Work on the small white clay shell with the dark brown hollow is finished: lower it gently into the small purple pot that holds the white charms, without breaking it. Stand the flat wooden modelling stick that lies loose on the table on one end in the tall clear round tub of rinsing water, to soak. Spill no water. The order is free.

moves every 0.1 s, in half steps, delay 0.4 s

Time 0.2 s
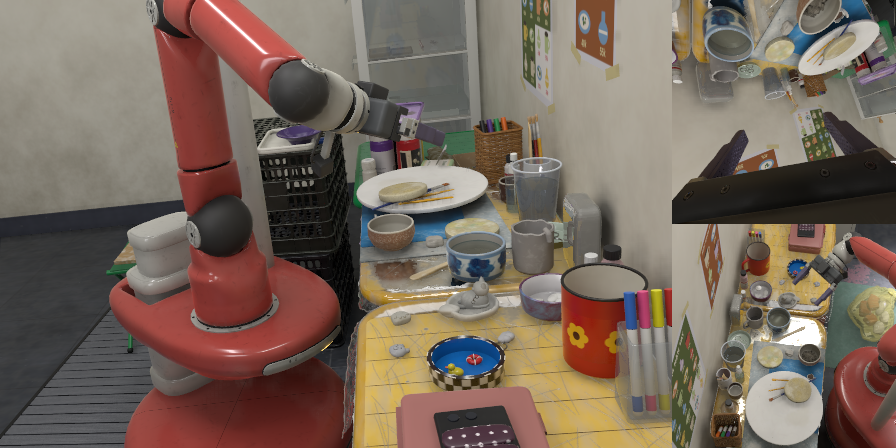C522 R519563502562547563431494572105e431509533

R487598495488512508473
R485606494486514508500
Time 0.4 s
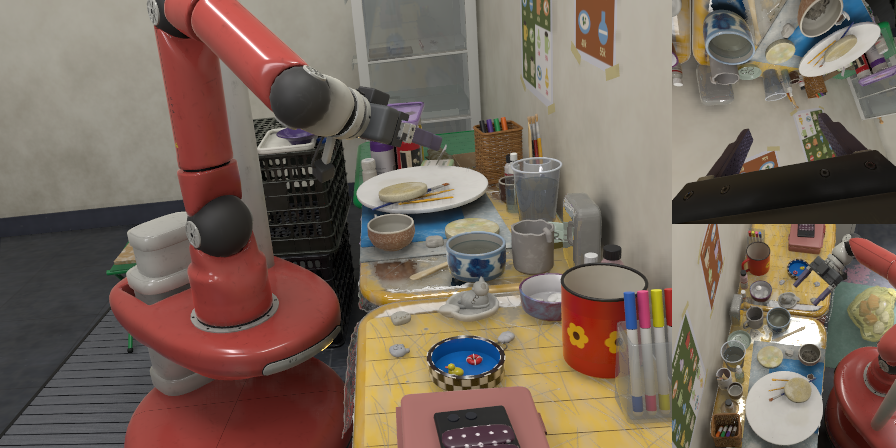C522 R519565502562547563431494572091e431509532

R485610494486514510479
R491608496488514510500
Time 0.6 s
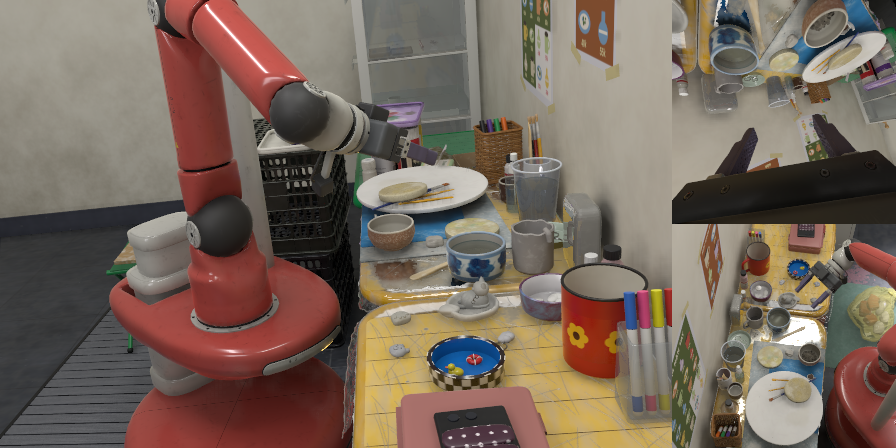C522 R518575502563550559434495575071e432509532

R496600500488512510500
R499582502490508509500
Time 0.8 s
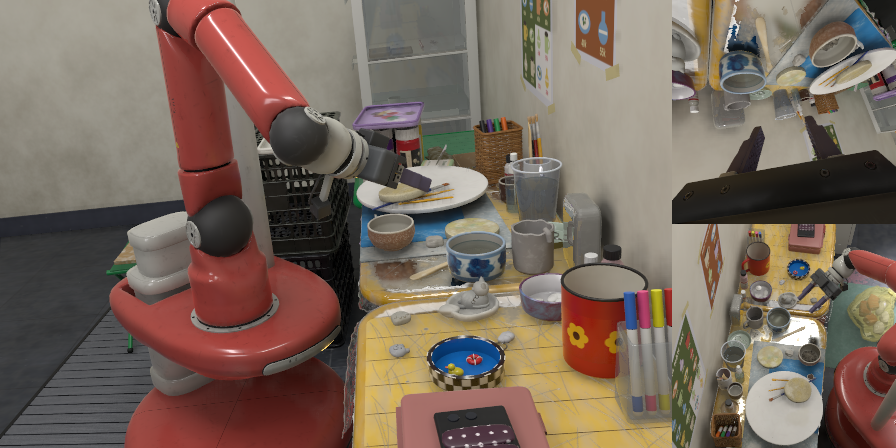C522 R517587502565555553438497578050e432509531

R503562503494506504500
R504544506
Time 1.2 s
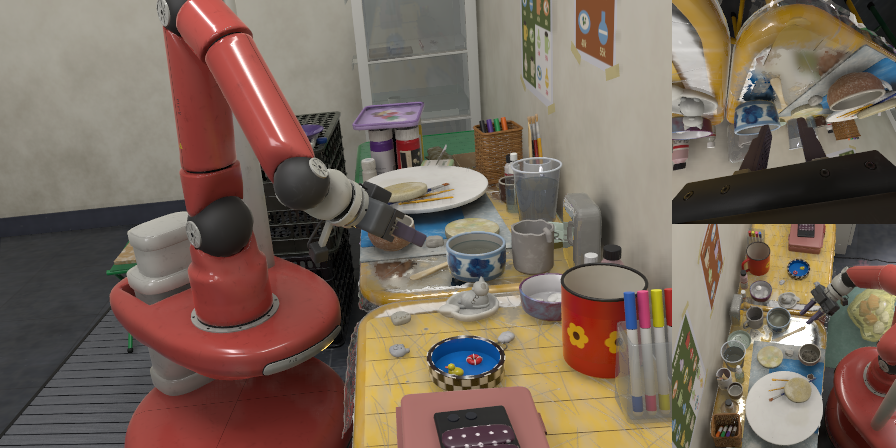C522 R517608502565563543445500583036e438509526

R502508501
hold
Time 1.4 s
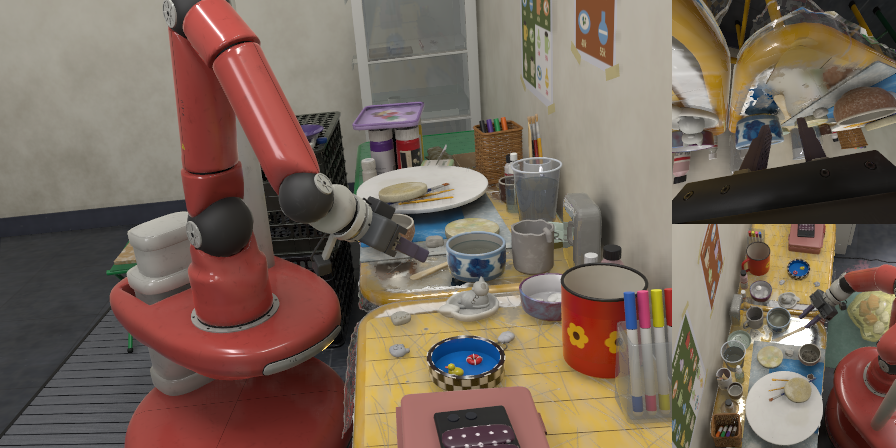C522 R517613502565564541446500584036e440510523

hold
hold
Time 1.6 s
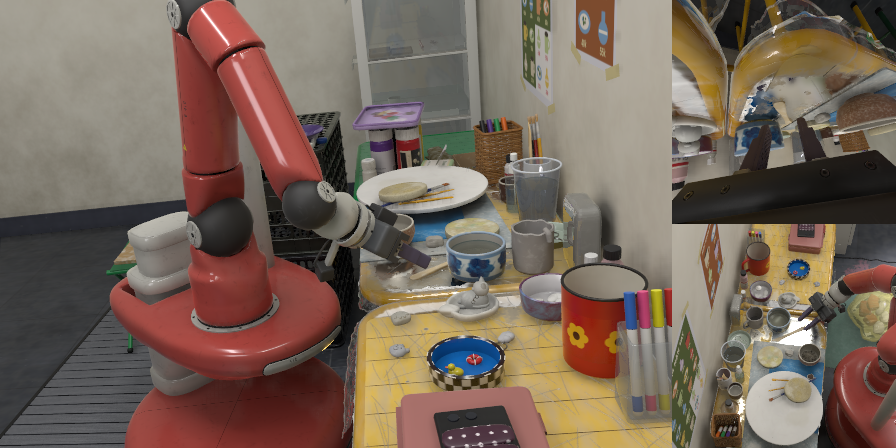C522 R518615503565564541446500584036e441510522

hold
hold
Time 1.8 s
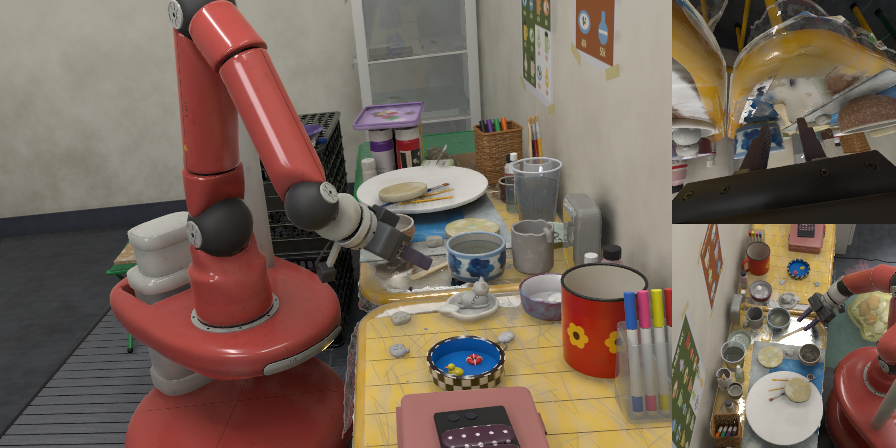C522 R518615503564565541446500584036e442510522

R494500498
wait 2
R497502501
R497504501
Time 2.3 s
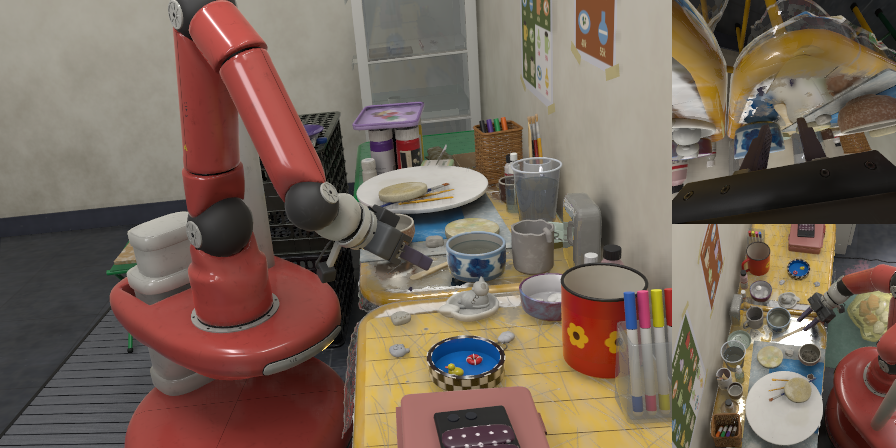C522 R518615503564565541446500584036e441510522

R496508499
R494510498
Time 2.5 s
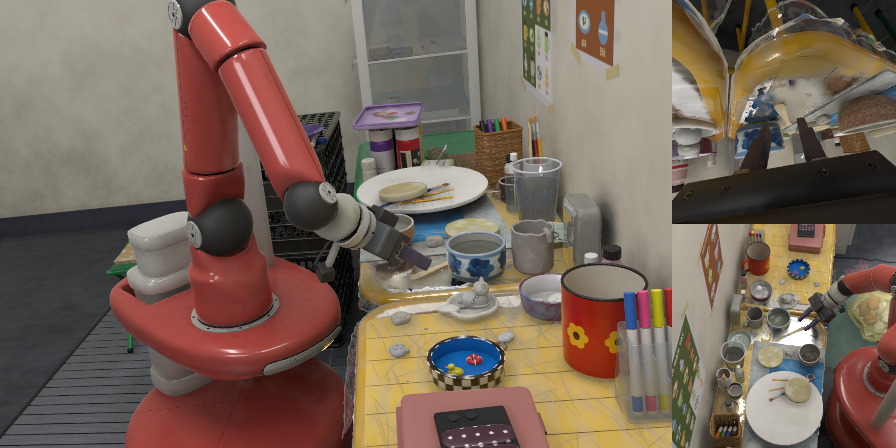C522 R518615502564565541446500584036e441510522

R494510498
R496510499
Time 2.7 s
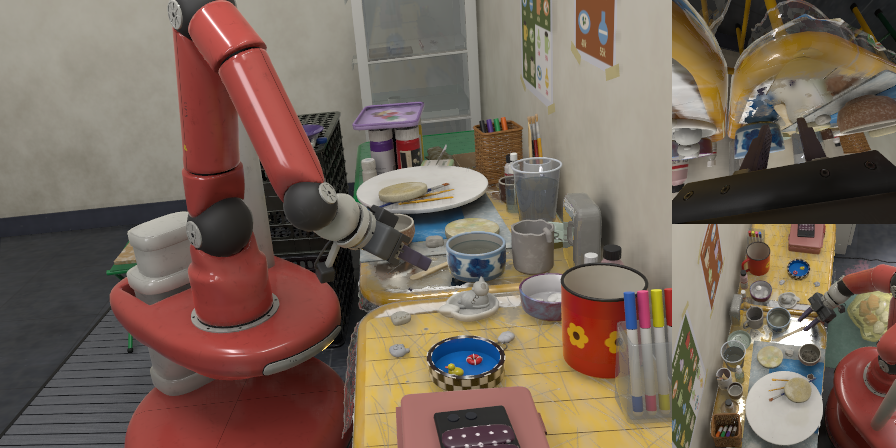C522 R518616503564564541446500584036e441510522

R496510499
R496510500
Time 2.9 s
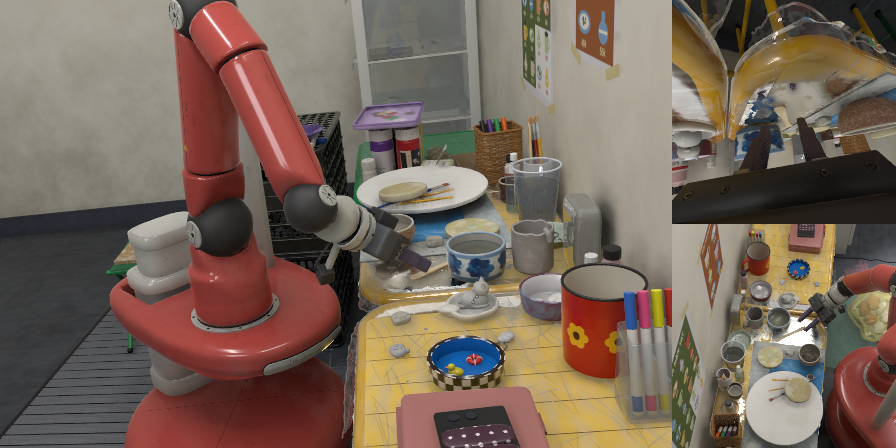C522 R518617502564564541446500584036e442511521

R496510500
R496510499
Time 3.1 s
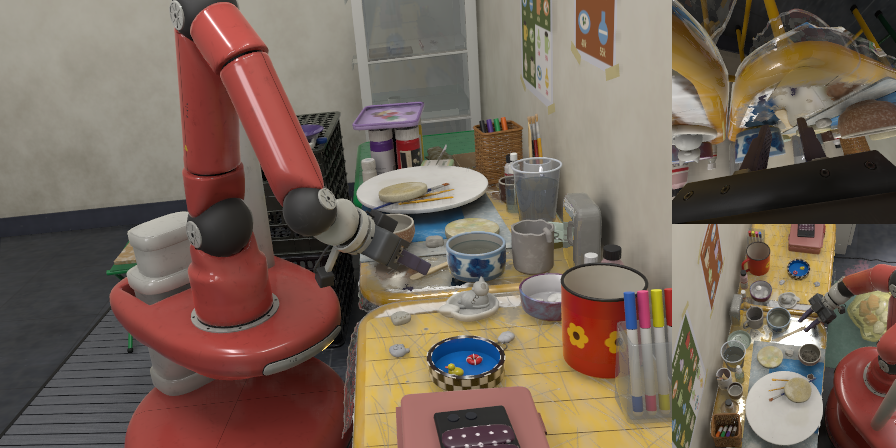C522 R517618502564565541446500584036e443511520

R498510499
R497510501
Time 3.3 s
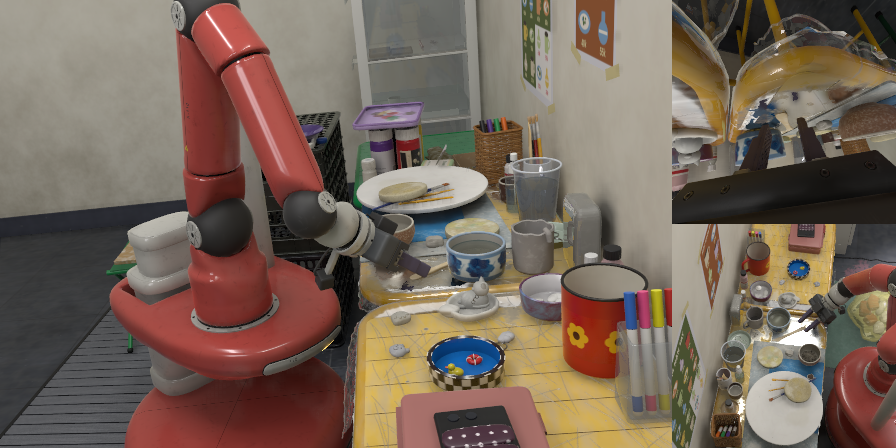C522 R517619502564565541446500584036e443511519

R497508501
R498508499
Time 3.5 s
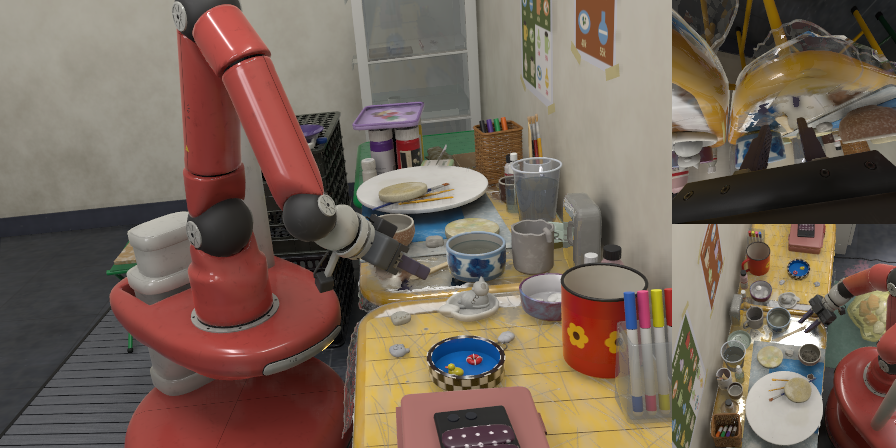C522 R517620502564564541446500584036e444511519

R497500501
R498500499
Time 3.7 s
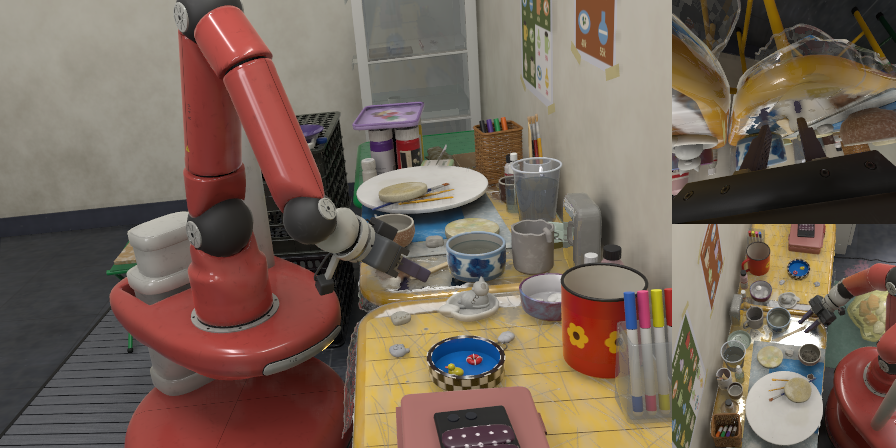C522 R517621502564565541446500584036e445511518

hold
hold
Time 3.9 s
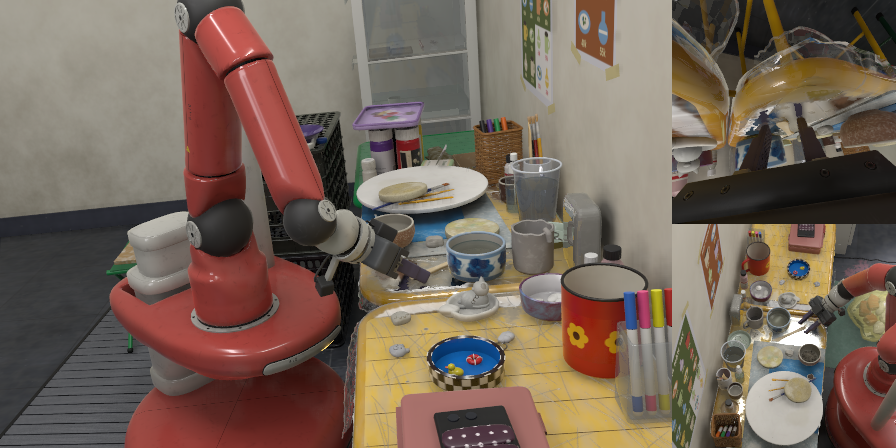C522 R517621502565564541446500584036e445511517

hold
hold
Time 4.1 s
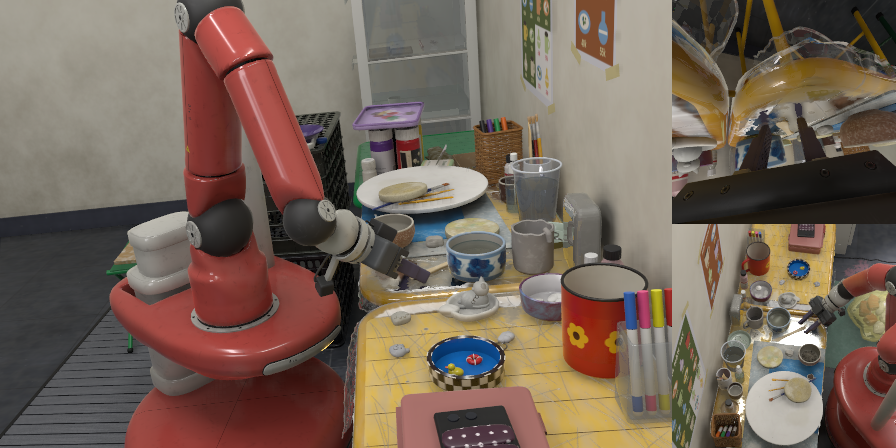C522 R517621502564564541446500584036e445511518

R498502499500500500464
hold
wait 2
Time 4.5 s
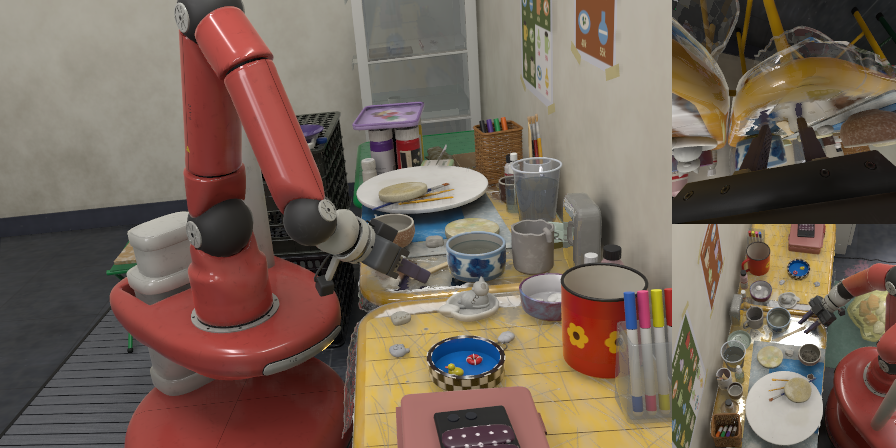C522 R517621502564565541446500584036e445511518

hold
hold
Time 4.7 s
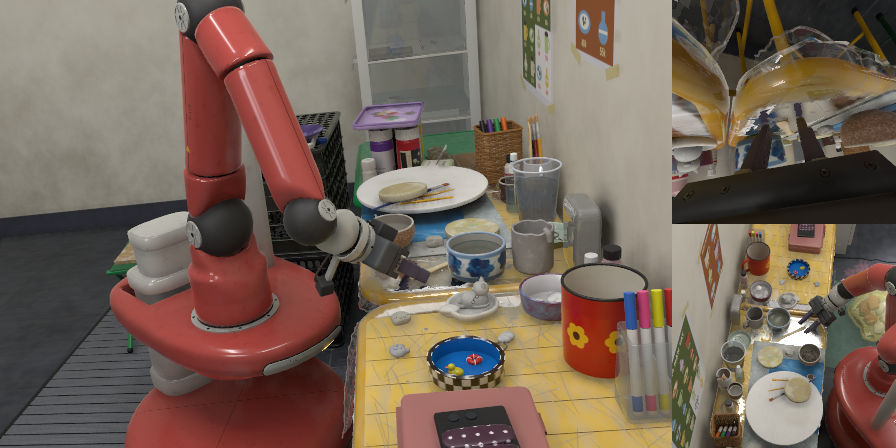C522 R517621502564565541446500584028e445511518

R496488500
R494472498499498497500
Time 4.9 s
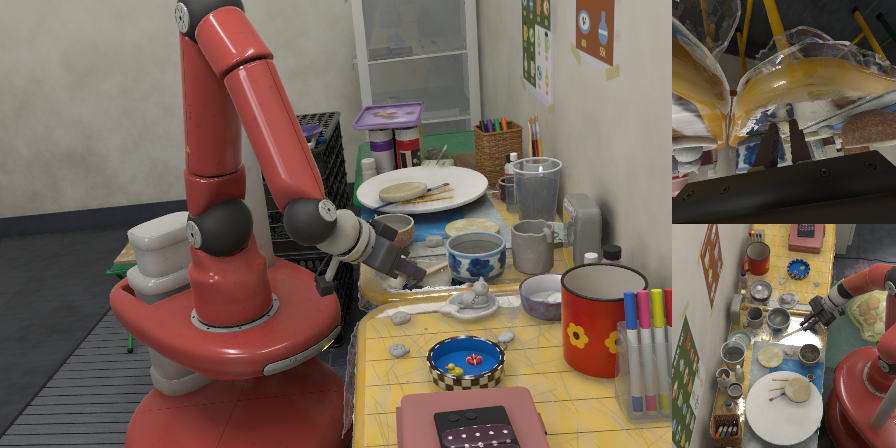C522 R517621502564565541446500584015e445511518

R499454502490492492500
R504444506483484489500
R511446511474474484500
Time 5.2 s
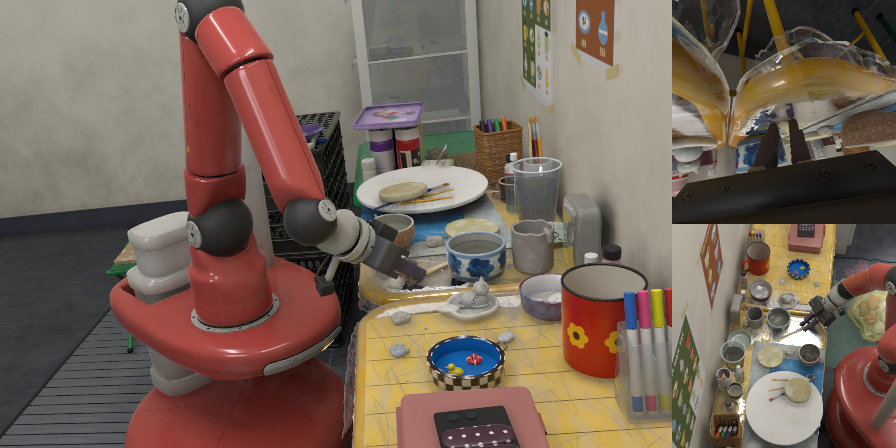C522 R517621502564565541446500584015e444511519

R515454512467468479500
R517460513466468477500
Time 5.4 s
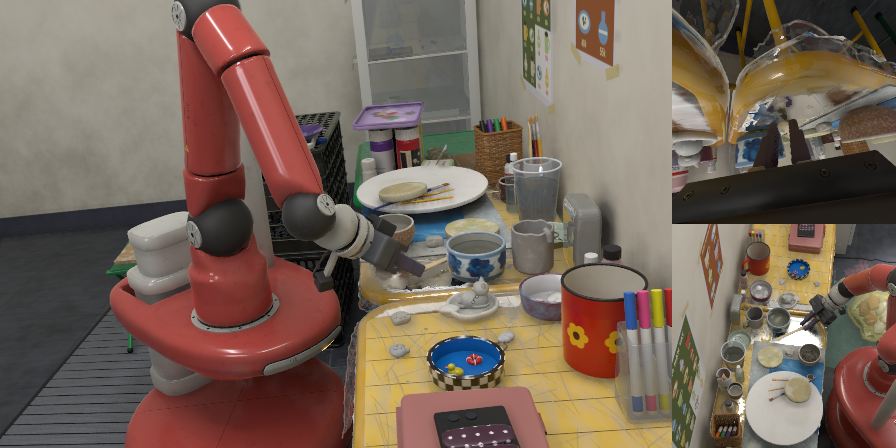C522 R517617502565564541445502584015e441510522

R518460515464468476500
R520462516464468478500
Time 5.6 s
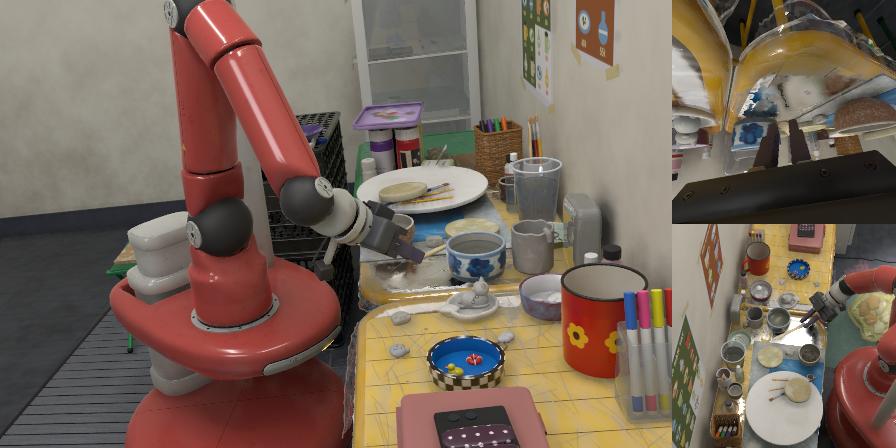C522 R518610503565565541439511579015e437509527

R521462519465468478500
R523462519465468478500
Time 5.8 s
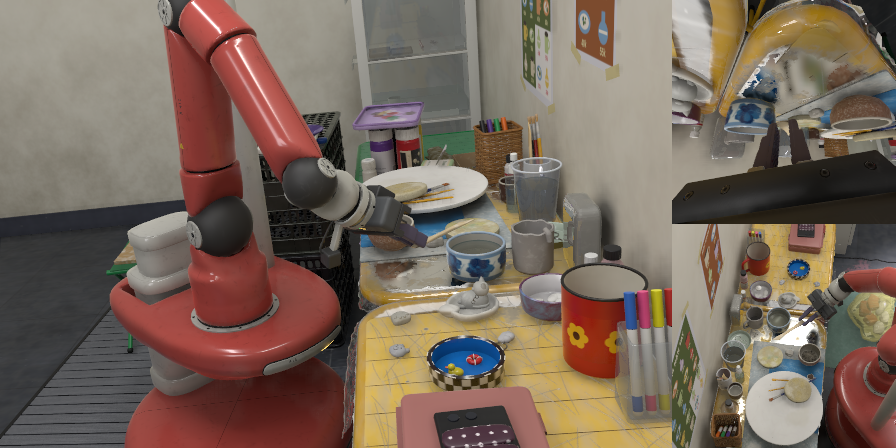C522 R519607504565564541433522571015e436509529

R523464519464468478500
R525464520464468478500
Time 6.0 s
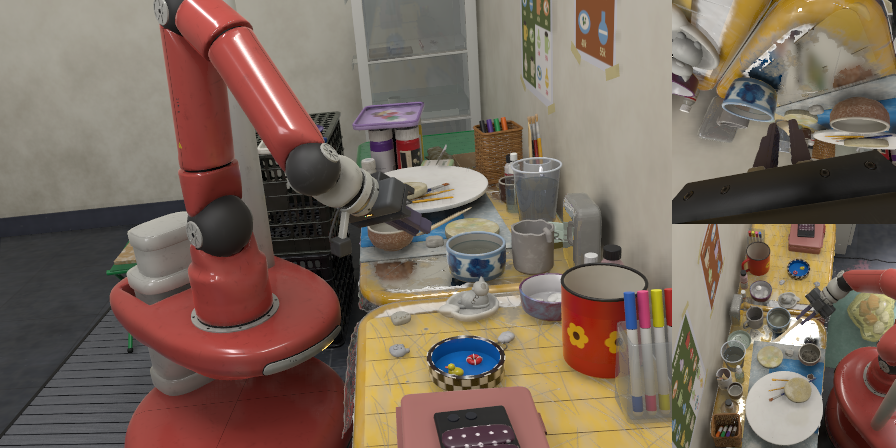C522 R522601506566564540427541554015e432509533

R526464521465468478500
R526464521465468478500
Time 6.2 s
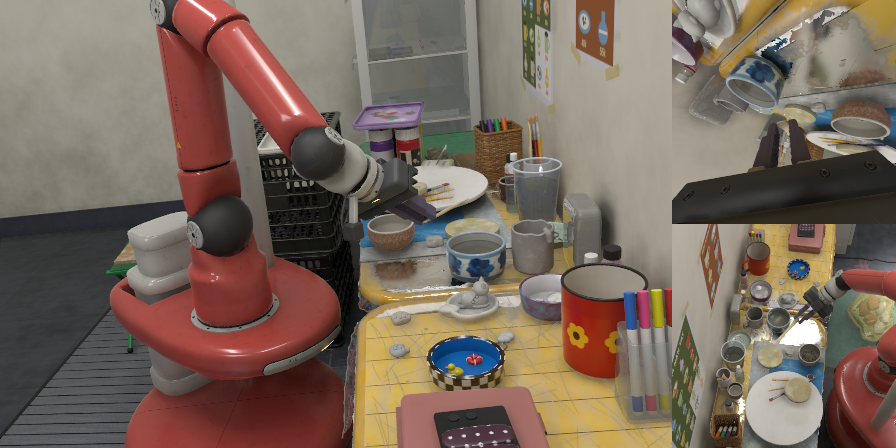C522 R525597508566564539425553539015e430509535

R526464523464468478500
R528464523463468480500
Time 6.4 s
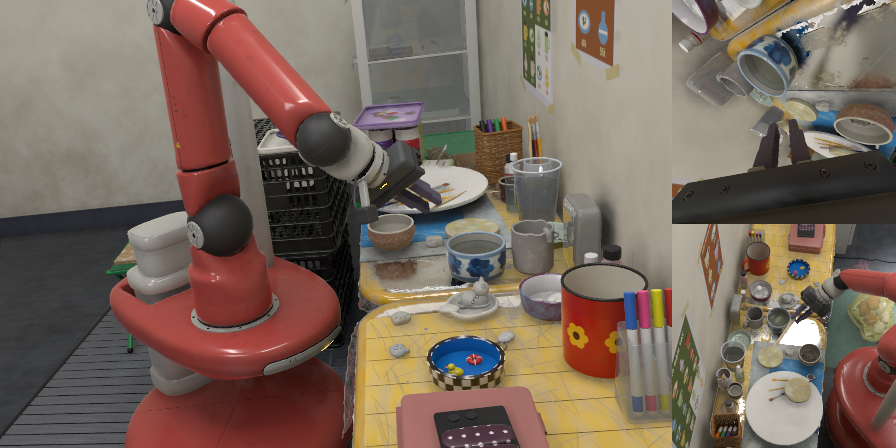C522 R528593511567564538426564521015e428509537

R528466523463468480500
R528466523463468480500
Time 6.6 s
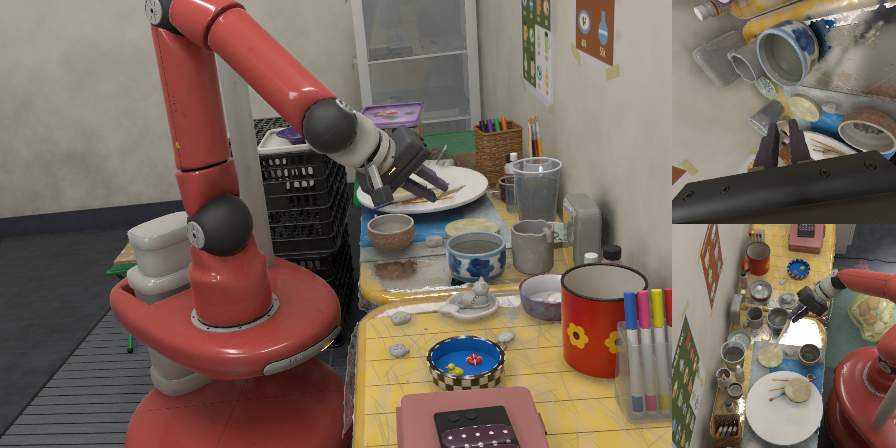C522 R531588513567564538430572503015e427509538

R529466524463468480500
R529468524463468480500
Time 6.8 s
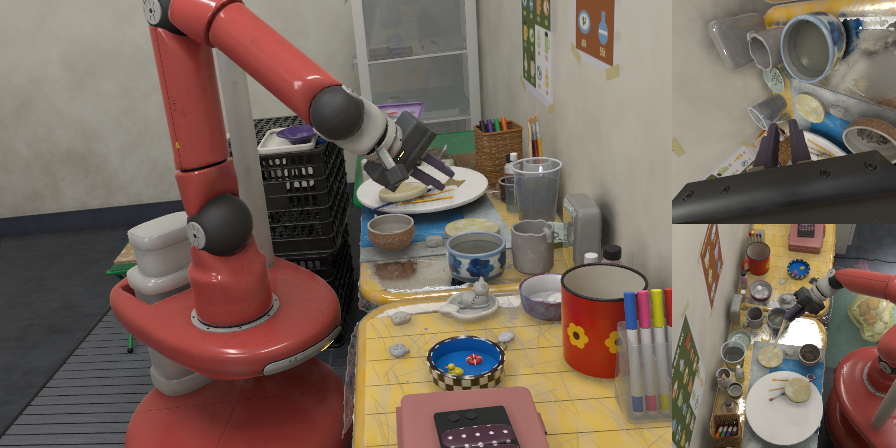C522 R534585516568563538437576484015e426509539

R529470524463468480500
R531470527463468480500
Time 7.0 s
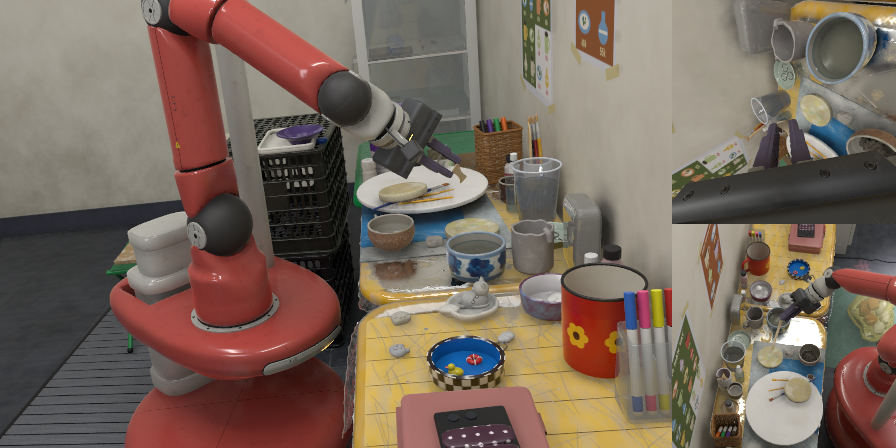C522 R537581518568563537446577466015e426509540

R531470527463468480500
R531470525463468480500
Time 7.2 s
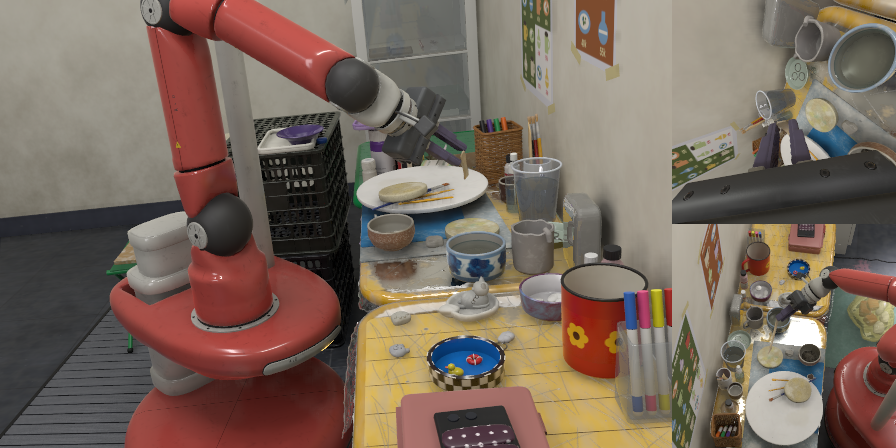C522 R541577521568564536458575449015e426509540

R531472525465470480500
R531474525462470481500
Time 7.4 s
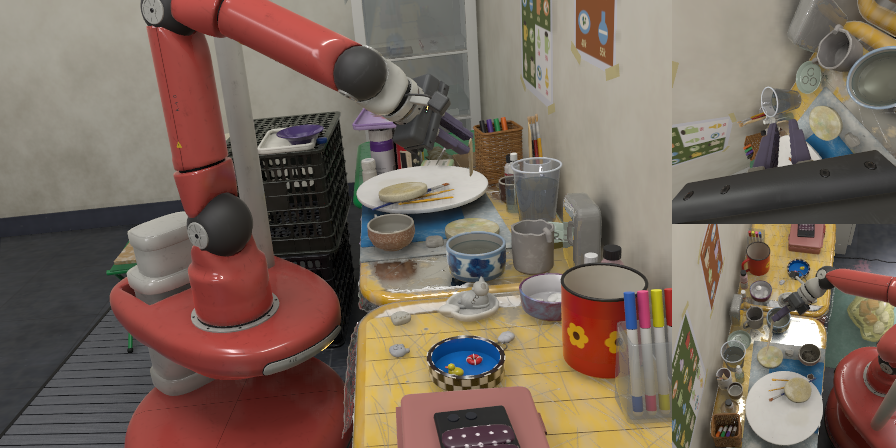C522 R545574524569563536471569434015e426509540

R531476527462468481500
R531478527462468481500
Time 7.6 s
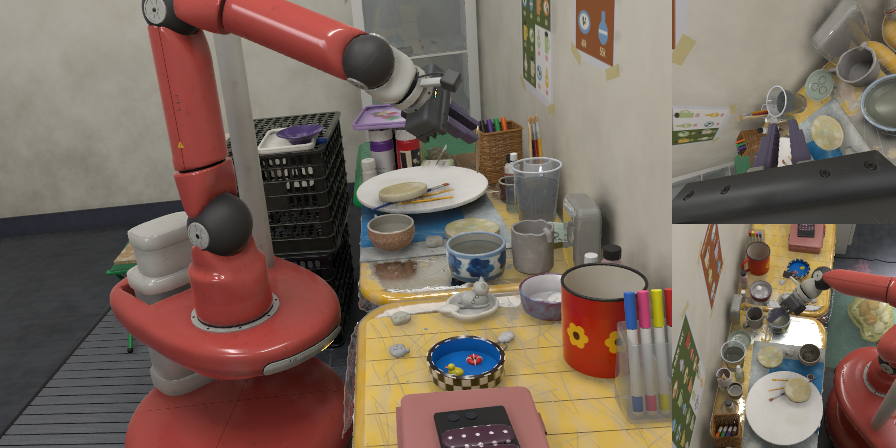C522 R548570527569563535485560422015e427509539

R531480527462468481500
R532480527464470482500
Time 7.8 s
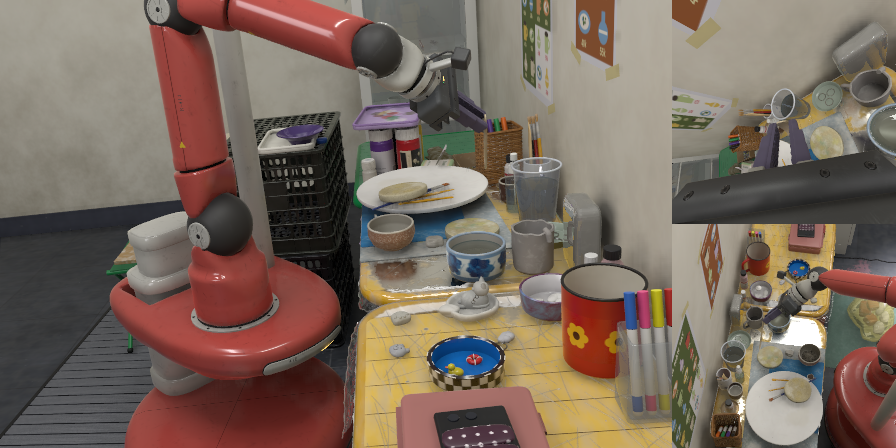C522 R552567530570563534498549413015e428509538

R534484528468474484500
R532486527475480486500
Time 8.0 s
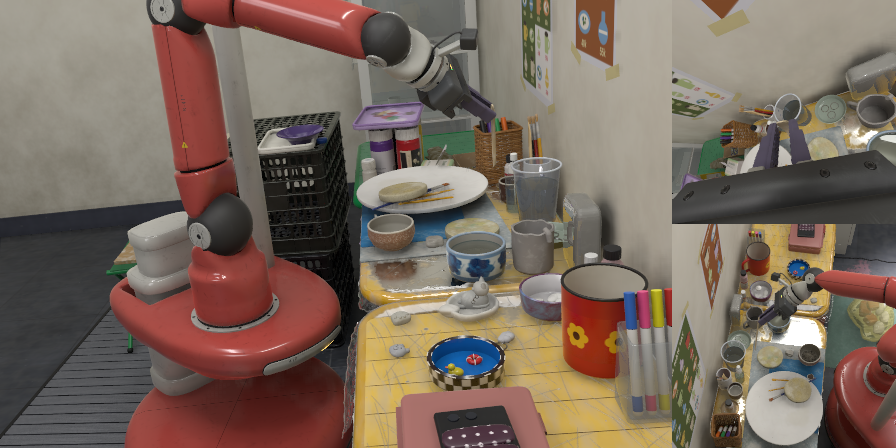C522 R556564533570563534513536407015e430509538

R531490527483486489500
R522494521489492494500
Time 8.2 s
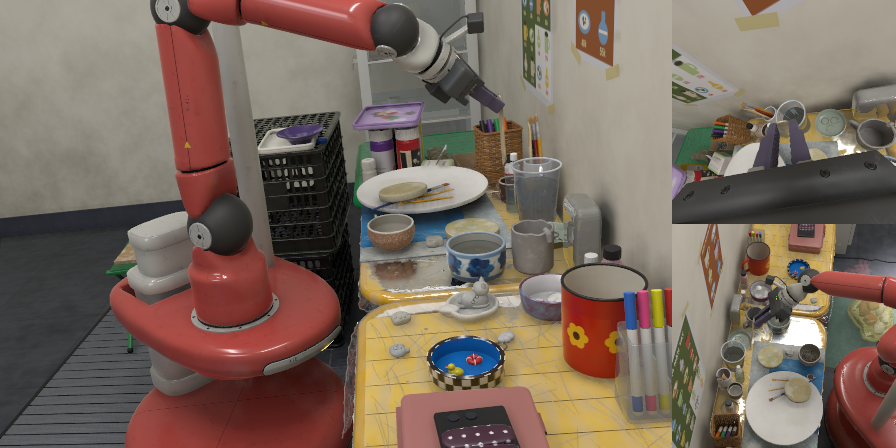C522 R560562536570563533526520406015e432509537

R514498514
R506500507
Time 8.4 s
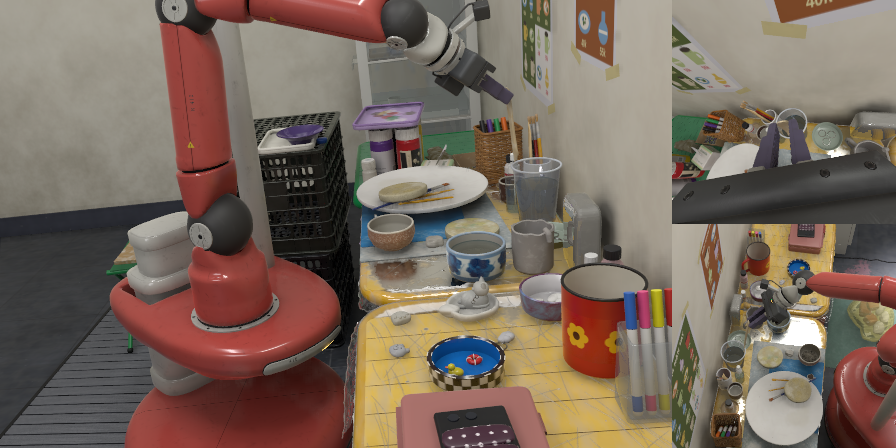C522 R564560539571563533536508407015e434509536

hold
R496500499500498500500
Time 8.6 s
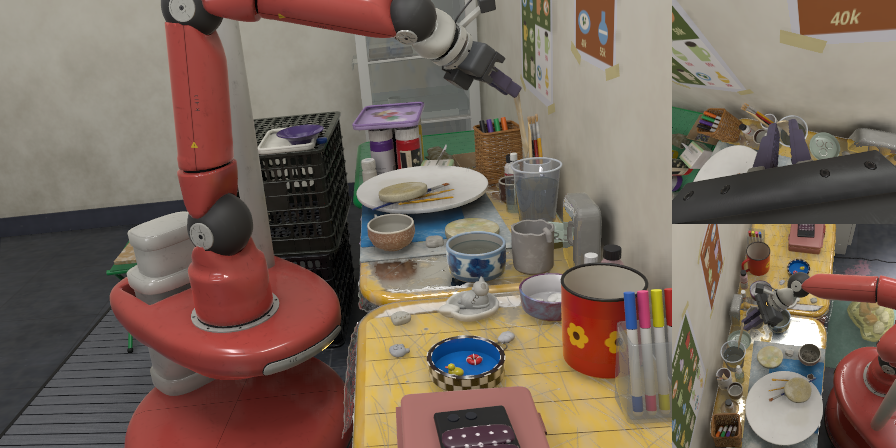C522 R567559542571562532541501409015e436509535

hold
hold
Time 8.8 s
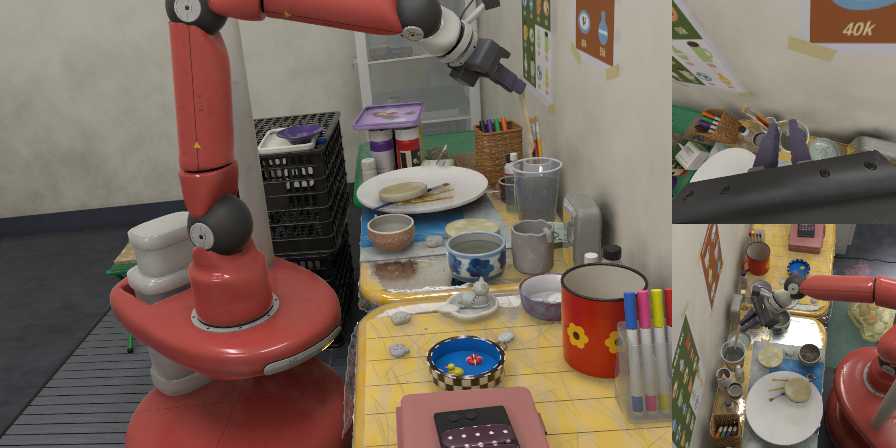C522 R569559543571563532541500409015e437509535

R496514499
R496528499
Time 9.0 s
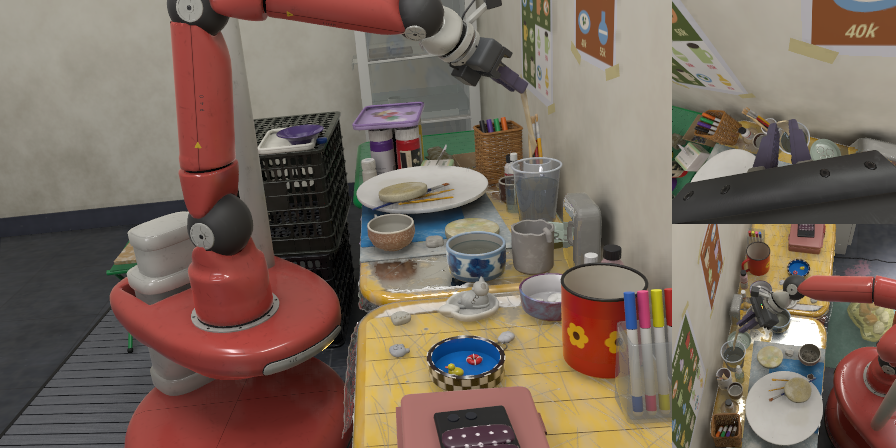C522 R569559543571562532541500409015e438509535

R496546499
R494562500
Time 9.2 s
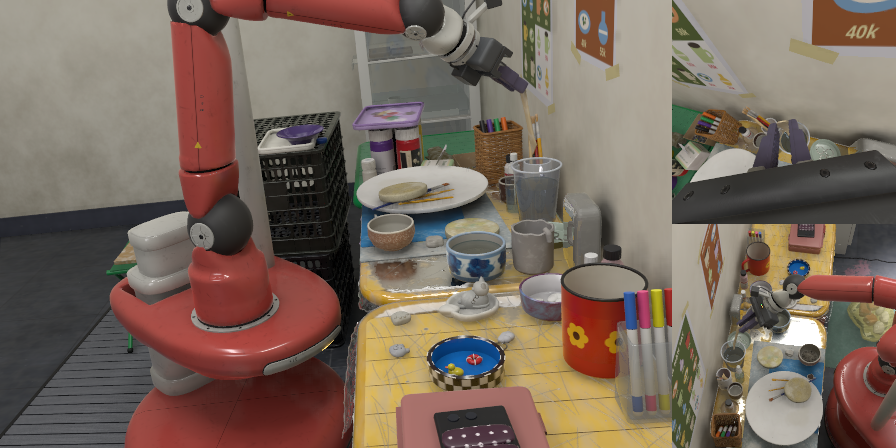C522 R569559543571563533542500409015e438509535

R494572500
R494574498
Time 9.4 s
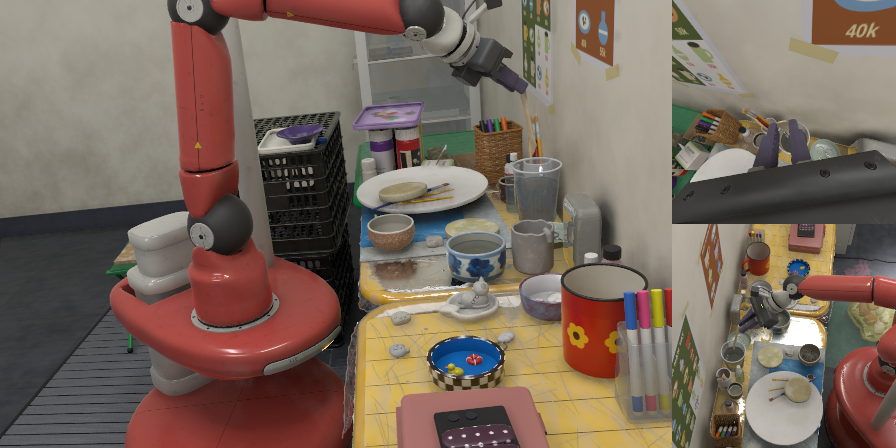C522 R569561543571563533542500409015e438509534

R494570498
R494564498
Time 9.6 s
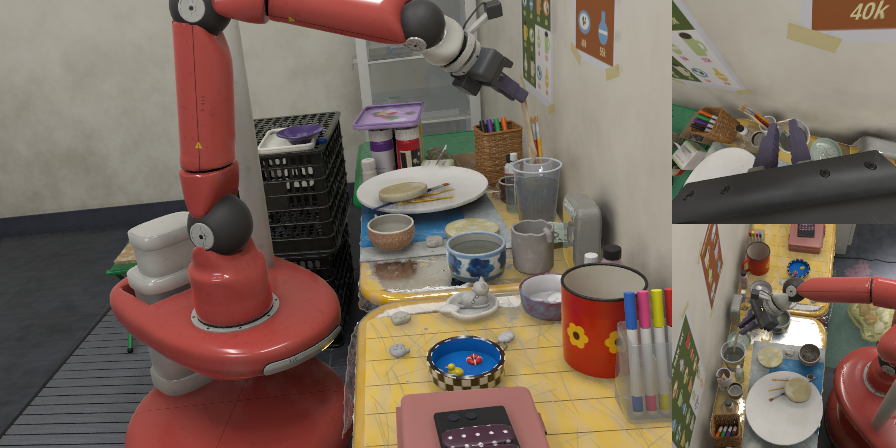C522 R569566543571563533542500409015e439509534

R496548499
R496534499
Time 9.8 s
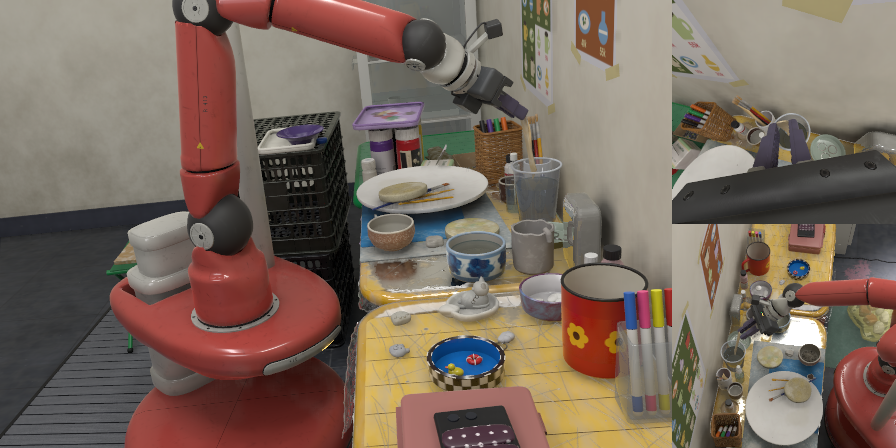C522 R569574543571563533542500409015e442509533

R496522500
R496518500498500499521
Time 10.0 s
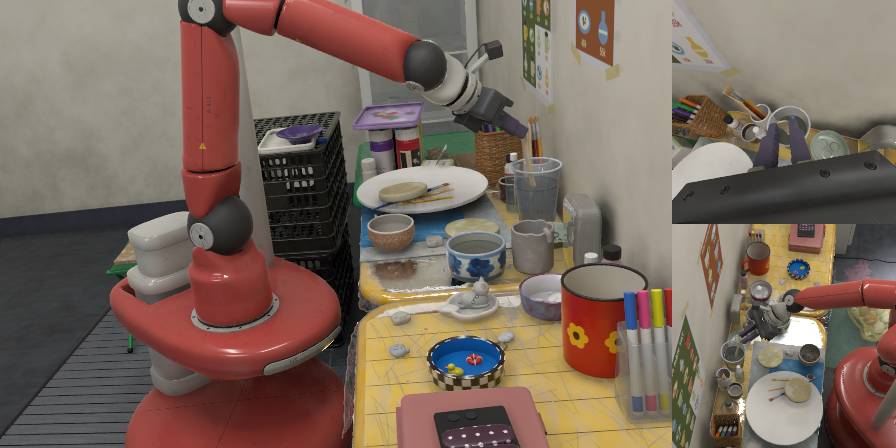C522 R569582543571563533542500409015e444510532

R496512499
hold
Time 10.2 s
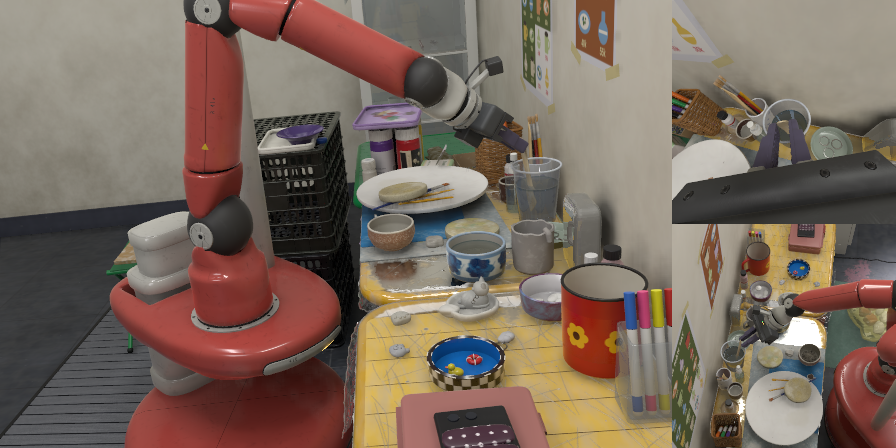C522 R569587543571563533542500409015e446510531

hold
hold
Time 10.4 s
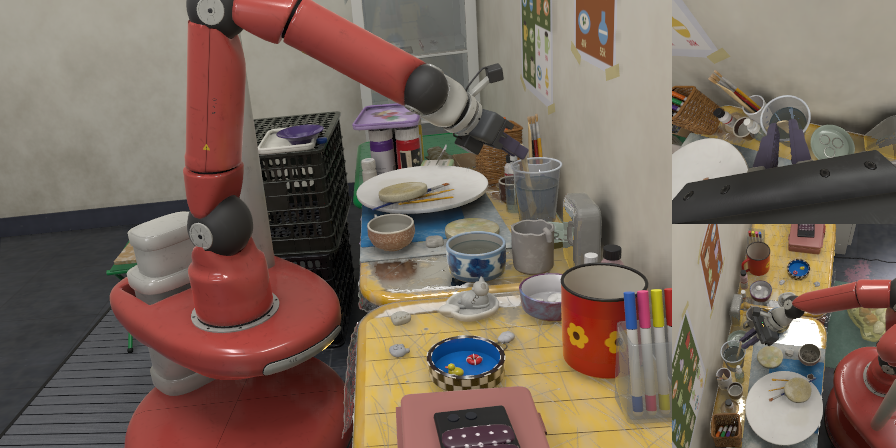C522 R569589543571563533542500409015e446510530

hold
hold
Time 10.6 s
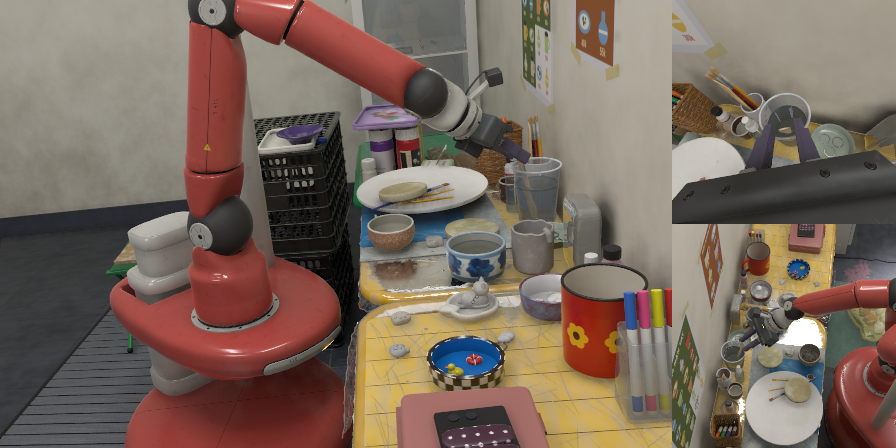C522 R569590543571563532542499409036e447510530

R490492498
R479480494
